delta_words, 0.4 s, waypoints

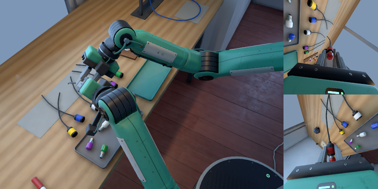R -194 573 479, -64 66 -40, 71 71 5, 25. L -176 554 444, -56 51 65, -63 -78 7, 35. Camera 1578, 0 80 61, 100 0 0

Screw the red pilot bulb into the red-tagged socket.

R right 0 close 11 L right 0 tipaway 11 ccw 11 tipright 13
